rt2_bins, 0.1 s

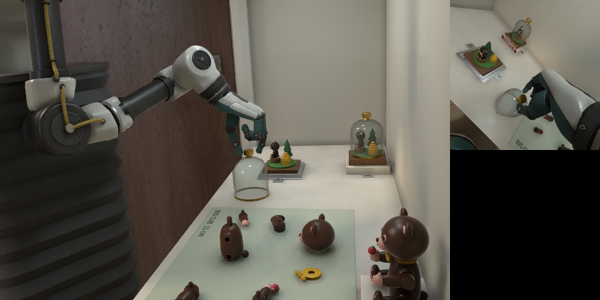R 343 -324 111, 0 0 -100, 76 -64 0, 16, tips 15 25 124, 15 69 125, 7 43 74, -10 40 66, -21 39 59. Base. Camera -344 -1028 371, 64 73 -25, 73 -67 -9

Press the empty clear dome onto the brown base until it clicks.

0 128 128 128 128 128 128 223 128 132 127 128 124 127 128 128 128 128 128 128 128 128 128 128 128 128
